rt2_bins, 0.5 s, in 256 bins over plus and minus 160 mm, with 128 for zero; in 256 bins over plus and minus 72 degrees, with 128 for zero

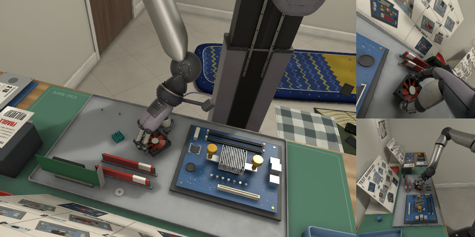R 419 -376 837, 0 0 -100, 66 -75 0, 54, tips 12 5 105, 20 71 105, 6 71 106, -8 34 50. Base. Camera 832 -347 1361, -69 4 -73, 0 100 6

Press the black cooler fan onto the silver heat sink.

0 129 131 132 128 128 129 132 128 128 128 128 128 128 128 128 128 128 129 127 128 128 128
